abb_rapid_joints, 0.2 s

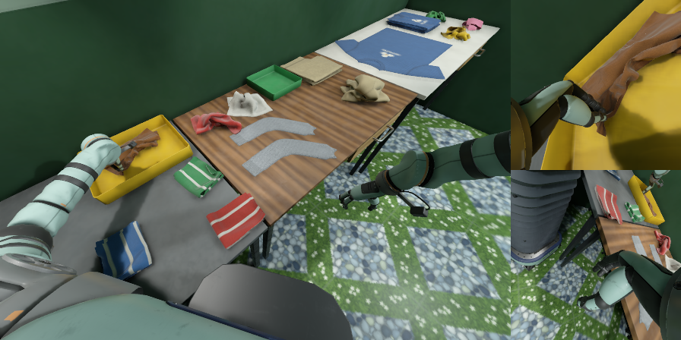R joints 111 52 -144 105 -23 20 88, 422 -209 854, 0 -24 -97, 2 97 -24, 53, tips 13 7 104, 18 72 106, 3 72 105. L joints 7 57 2 78 45 -85 97, 405 656 809, 1 3 -100, -27 -96 -3, 0, tips 13 -32 105, 18 -41 105, 4 -36 104. Torso joints 265. Base. Head 14 49. Camera 121 21 1382, 56 16 -81, 25 -97 -2
T_ROB_R: MoveAbsJ [111.4,52.0,-143.9,105.2,-23.3,19.5,88.1], vmax, fine, tool0;
T_ROB_R: g_MoveTo 52.8;
T_ROB_R: Set_thumb [12.5,6.6,104.3];
T_ROB_R: Set_index [17.7,71.9,105.5];
T_ROB_R: Set_middle [3.2,72.1,105.1];
T_ROB_L: MoveAbsJ [7.5,56.8,2.3,77.9,44.6,-85.2,97.0], vmax, fine, tool0;
T_ROB_L: g_MoveTo 0.0;
T_ROB_L: Set_thumb [13.1,-32.4,104.8];
T_ROB_L: Set_index [17.9,-40.6,105.0];
T_ROB_L: Set_middle [3.6,-35.6,103.8];
Set_torso [264.6];
Set_base [0.0,0.0,0.0];
Set_head [14.3,48.6];

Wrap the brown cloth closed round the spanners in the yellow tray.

T_ROB_R: g_MoveTo 53.0;
T_ROB_R: Set_thumb [12.6,6.5,104.3];
T_ROB_R: Set_index [17.7,72.4,105.4];
T_ROB_R: Set_middle [3.3,72.3,105.2];
T_ROB_L: MoveAbsJ [7.3,58.1,2.4,77.8,46.0,-84.1,95.0], vmax, fine, tool0;
T_ROB_L: g_MoveTo 0.1;
T_ROB_L: Set_thumb [17.7,-67.2,84.3];
T_ROB_L: Set_index [14.7,-18.3,92.0];
T_ROB_L: Set_middle [5.2,-26.6,97.6];
Set_head [14.2,48.6];
